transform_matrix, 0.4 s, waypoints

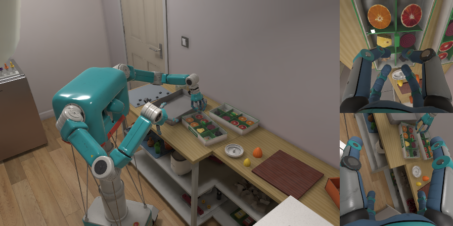R 426 -95 410, -5 77 -64, 100 3 -4, 126, tips 0 -73 123, 72 0 123, 0 72 123, -72 0 123. L 515 416 164, 27 -7 -96, 4 100 -6, 30, tips 0 21 123, 22 0 123, 0 -22 123, -22 0 123. Base. Camera 800 -1171 1172, -25 80 -54, 96 28 -3
right matrix: 0.013 0.999 -0.046 0.426 0.637 0.027 0.770 -0.095 0.771 -0.039 -0.636 0.410; gripper: 0.126; thumb: 0.000 -0.073 0.123; index: 0.072 0.000 0.123; middle: 0.000 0.072 0.123; ring: -0.072 0.000 0.123
left matrix: -0.962 0.041 0.271 0.515 0.023 0.997 -0.071 0.416 -0.273 -0.062 -0.960 0.164; gripper: 0.030; thumb: 0.000 0.021 0.123; index: 0.022 0.000 0.123; middle: 0.000 -0.022 0.123; ring: -0.022 0.000 0.123
base: 0.000 0.000 0.000

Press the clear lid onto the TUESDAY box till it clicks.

right matrix: 0.012 0.999 -0.045 0.426 0.637 0.027 0.770 -0.095 0.771 -0.038 -0.636 0.410
left matrix: -0.955 0.037 0.294 0.508 0.027 0.999 -0.038 0.418 -0.296 -0.029 -0.955 0.180; gripper: 0.031; thumb: 0.000 0.022 0.123
